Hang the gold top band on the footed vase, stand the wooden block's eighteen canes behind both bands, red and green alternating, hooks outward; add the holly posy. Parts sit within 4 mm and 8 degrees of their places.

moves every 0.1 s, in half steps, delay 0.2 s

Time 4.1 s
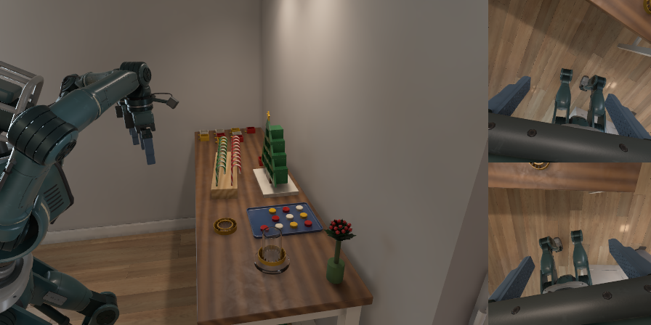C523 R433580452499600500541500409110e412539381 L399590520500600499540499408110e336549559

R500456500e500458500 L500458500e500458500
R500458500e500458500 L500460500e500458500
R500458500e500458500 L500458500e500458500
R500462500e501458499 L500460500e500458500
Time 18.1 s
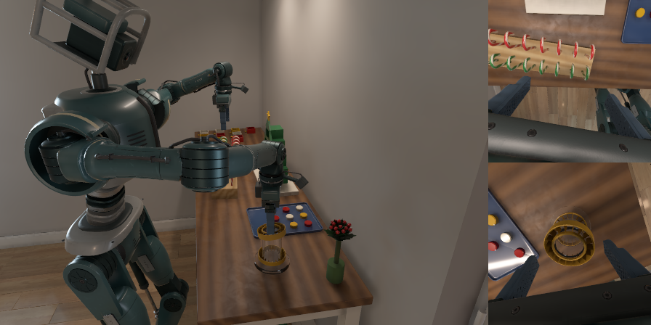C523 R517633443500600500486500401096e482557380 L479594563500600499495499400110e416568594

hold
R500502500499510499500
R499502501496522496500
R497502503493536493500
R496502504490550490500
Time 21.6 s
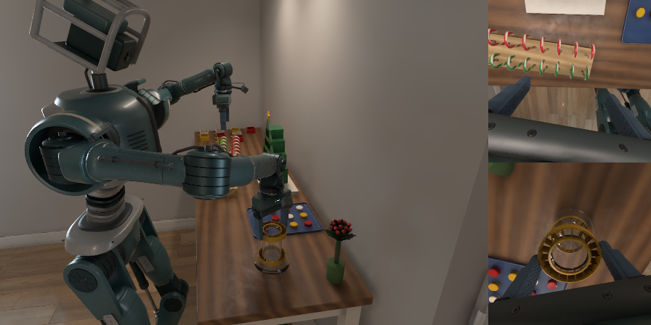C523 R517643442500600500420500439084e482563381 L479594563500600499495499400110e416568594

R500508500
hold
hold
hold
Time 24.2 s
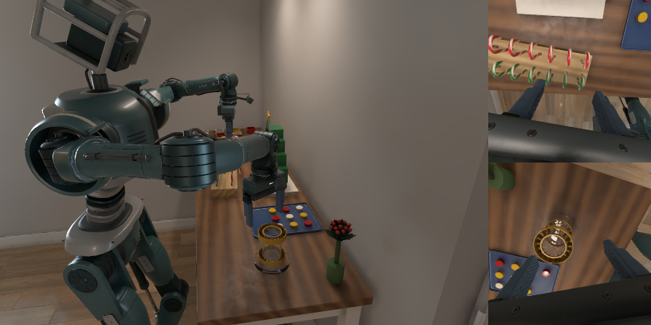C523 R508623429500600500420500440096e474551364 L484607558499600500498500400062e420563594

R429484393 L528562475
R429484393e404496407 L525560475500496500481e544486493
R429484393e392502412 L523558477
R431484394e383512420 L517552483500496500500
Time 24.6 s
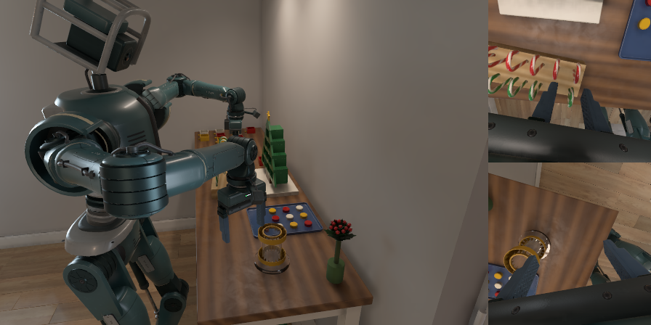C523 R494619407500600500420501440096e456549344 L490620552497600500502500400026e429558593

R431484394e373520429 L510538490
R431484394 L504524496
R433484400
R439486408
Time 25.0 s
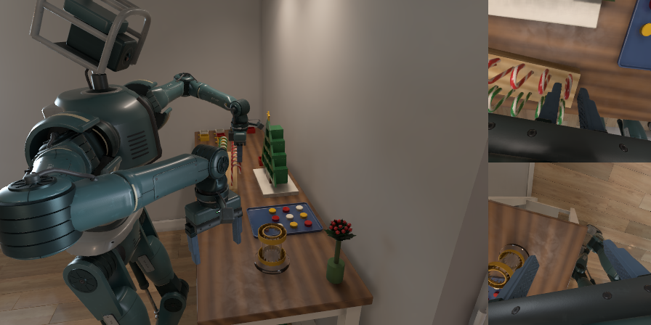C523 R479615386500600500420501440096e430554329 L493629549497600500504500400025e434558592

R455490429 L500500500
R470494453
R486498477
hold
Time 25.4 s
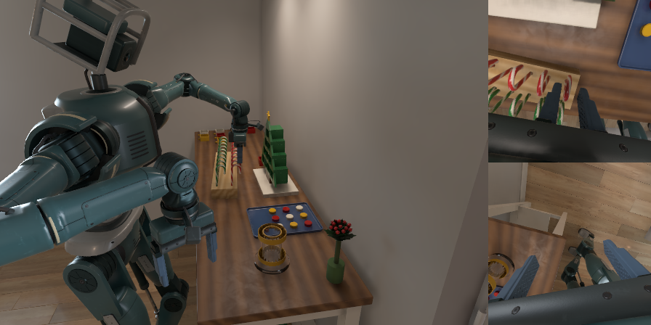C523 R469613371500600500420500440096e410561325 L493629549497600500504500400025e434558592

hold
R501500499
hold
L501504501
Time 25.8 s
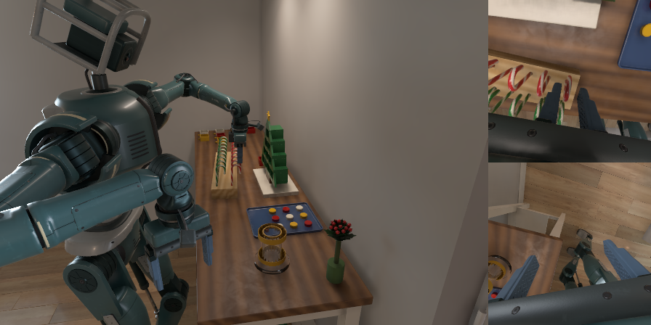C523 R468613370500600500420500440096e409561325 L493629549497600500504500400025e434558592

L504508501
L506520500
L504530499
L503536500e507512501
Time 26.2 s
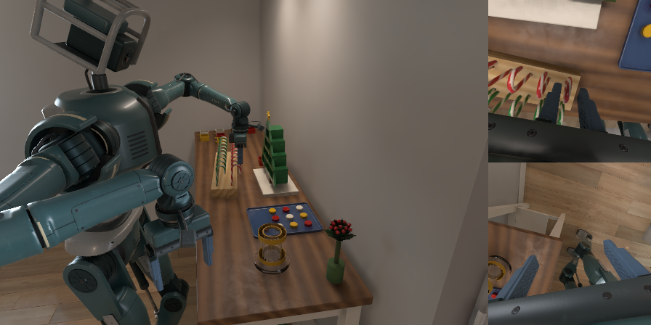C523 R468613370500600500420500440096e409561325 L494631549497600500504500400025e435558592

L501538501e506516500
L499530501
L501518499499500499483
L501508499
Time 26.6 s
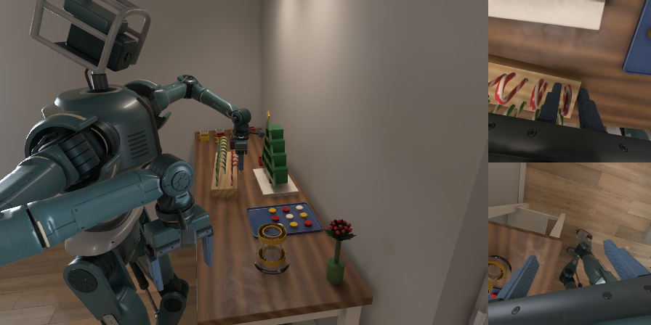C523 R468613370500600500420500440096e409561325 L494638549497600500504500400025e437560591

L500504500
hold
hold
hold
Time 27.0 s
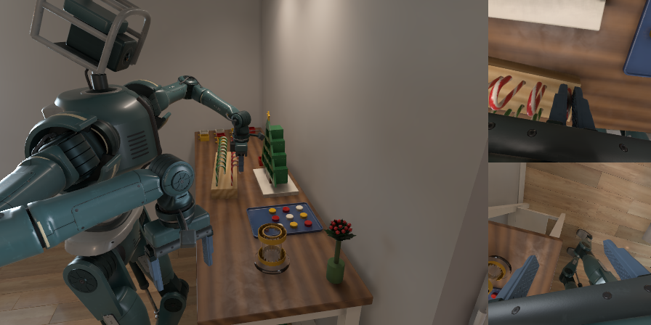C523 R468613370500600500420500440096e409561325 L494639549497600499504499400008e437560591

L500498500500500500497
L500492500
L500478500
L500454500
L501428499
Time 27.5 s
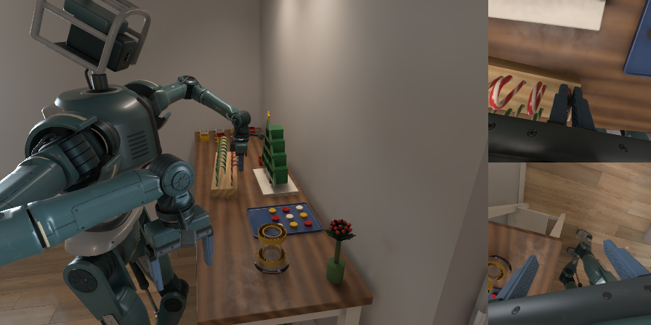C523 R468613370500600500420500440096e409561325 L494638549497600499504499400008e437560591

L501400493
L501384487
L503378480501496501500
L504382470501488501500
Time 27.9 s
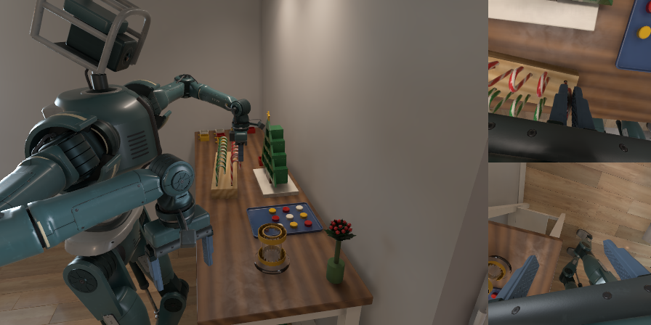C523 R468613370500600500420500440096e409561325 L494621548498600499504499400008e434558592

L508406455501468501500e533458487
L511434441501446501500e545456480
L515466425503420500500e555458473
L520490412503402500500
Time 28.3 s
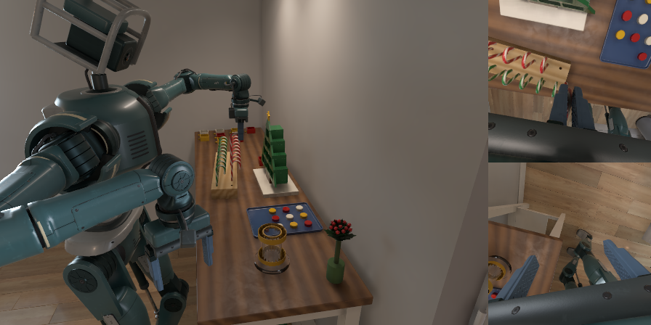C523 R468613370500600500420500440096e409561325 L495600541497600499519500402008e440550589

L523500407501392499500
L523500407501390499500
L521500408501390499500e566462445
L523500407501390499500e565458438
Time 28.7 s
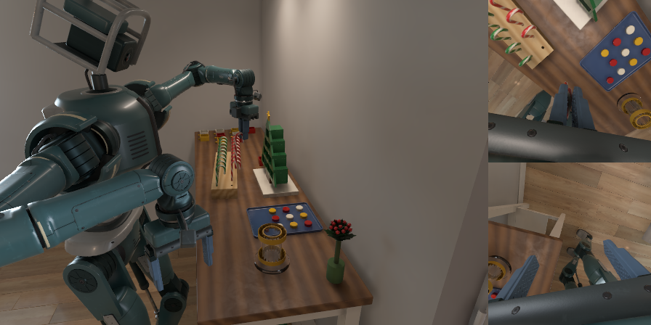C523 R468613370500600500420500440096e409561325 L499597523497600499578502437008e454543581

L523500407501390499500e561462433
L521502408501390499500e558466428
L521500408501392499500e552468425
L521498408501392499500e548470421
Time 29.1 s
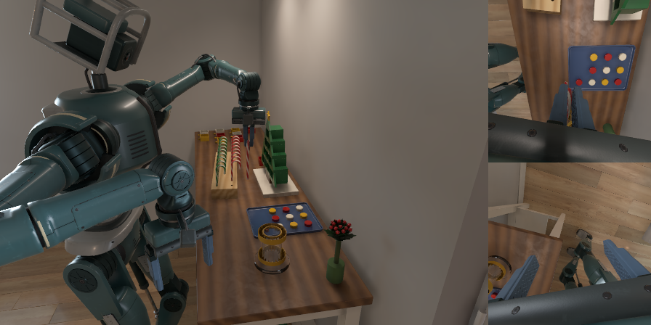C523 R468613370500600500420500440096e409561325 L503597504497600500599503510008e467535567

L521500408501390499500e542470415
L521500408501390499500e537470412
L521500408501390499500e531472409
L521500408501390499500
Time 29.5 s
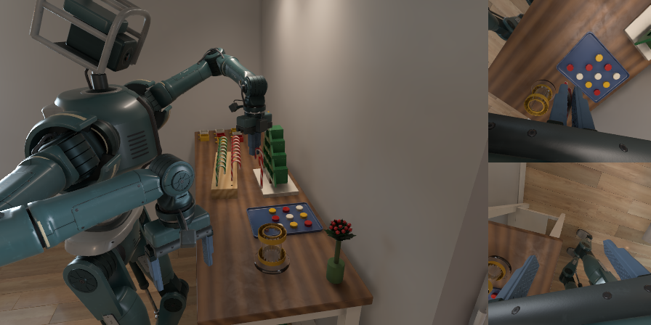C523 R468613370500600500420500440096e409561325 L507597484498600500564501577008e477529549

L523500407500390497500
L523500407501392496500
L521500408501392499500
L520498407501390499500
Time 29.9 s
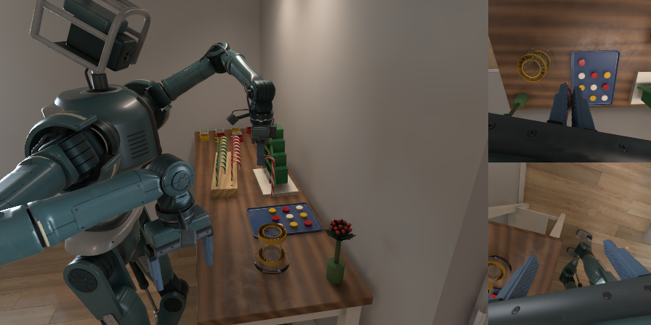C523 R468613370500600500420500440096e409561325 L511597465498600500491500600008e481525529

L521500408500390497500e496494397
L521500408500392497500e491500395
L521500408500392497500
L521502411500394497500
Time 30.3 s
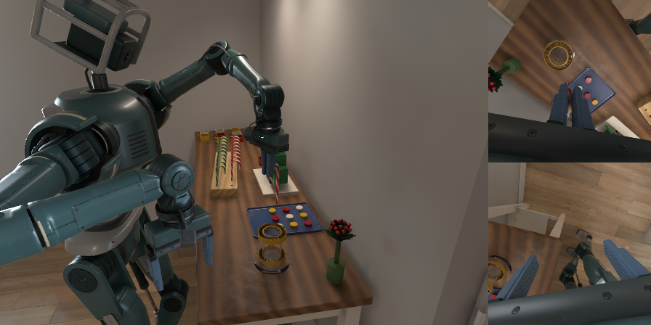C523 R468613370500600500420500440096e409561325 L516597445499600500423499564008e481524507

L518506422500408497500
L514510441499428499500e500542438
L508514463499456499500
L506514486500478500500
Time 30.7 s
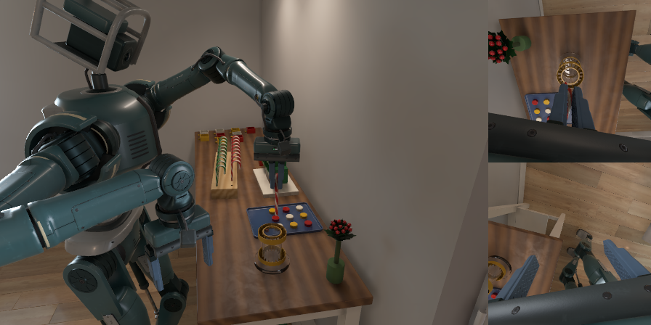C523 R468613370500600500420500440096e409561325 L519598428500600500400500500008e479530489

L501508496
hold
L500500500
hold
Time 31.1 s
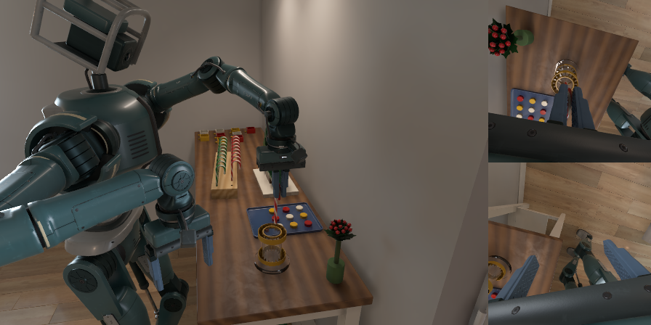C523 R468613370500600500420500440096e409561325 L520600424499600500401500485008e479533486

L500500500499500499500
L500504497
L500512497
L499528496
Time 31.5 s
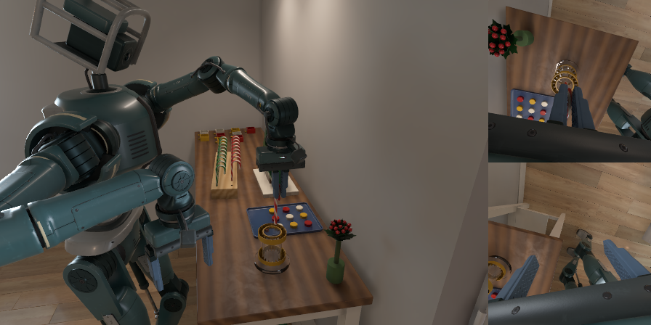C523 R468613370500600500420500440096e409561325 L520600424500600500401500485008e479533487

L499542496
L499552496e513534501
L499556499e516538504
L500560500e513536499
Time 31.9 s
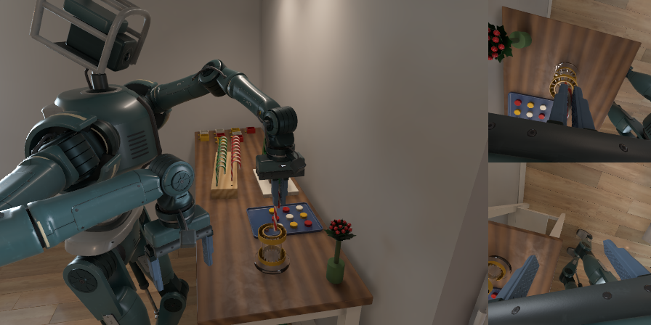C523 R468613370500600500420500440096e409561325 L520608423500600500401500485008e481537486

L500562500e508532494
L500568500e511544500
L500570500e513552501
L500568500e510550499
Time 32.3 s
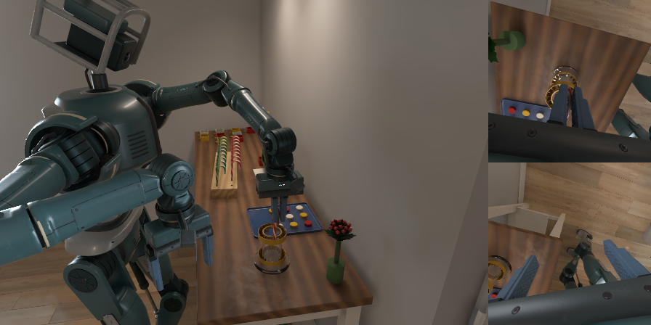C523 R468613370500600500420500440096e409561325 L520621423500600500401500485008e483545486

L500560500e508548497
L499550499e504540499
L499538499
L501522499
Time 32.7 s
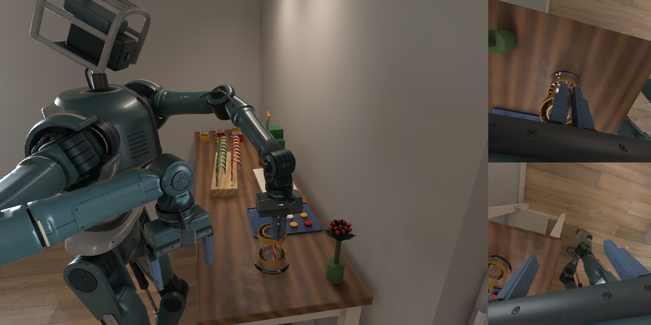C523 R468613370500600500420500440096e409561325 L520634424500600500401500484008e484555486

L501510499500502500504
hold
R500500500 L499502499500500500500
hold
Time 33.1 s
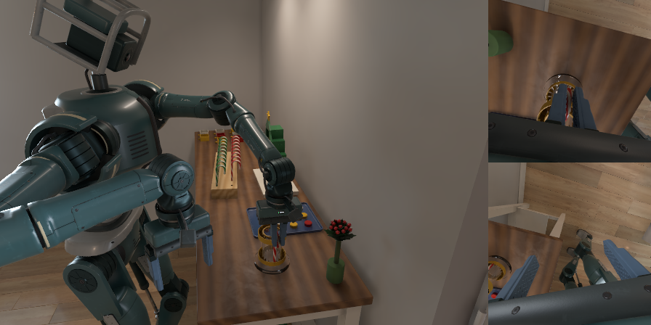C523 R468613370500600500420500440096e409561325 L520637423500600500401500485012e484558485

hold
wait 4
L500492500
L500480500
L500458503500502500500
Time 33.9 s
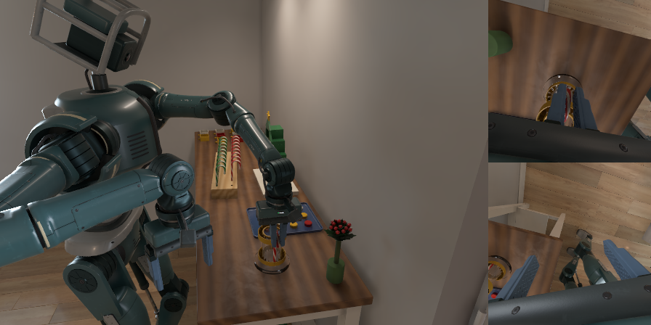C523 R468613370500600500420500440096e409561325 L520637423500600500401500485012e484557485

L499442507500508500500
L493440524500528500500
L484452547499550501500
L476472569500576503500
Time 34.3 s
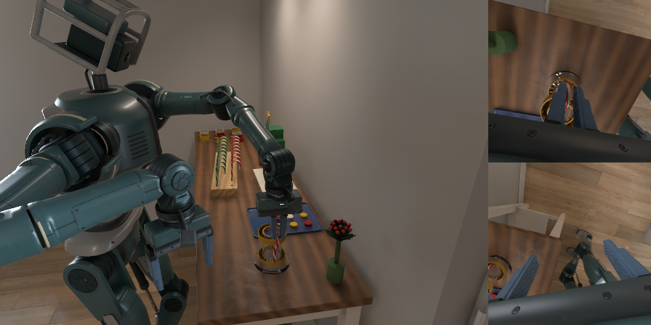C523 R468613370500600500420500440096e409561325 L519628424500600500401500489012e485550489

L470490586500596503503
L466498596500606503500
L466502599500610503500
L465502598499610501500
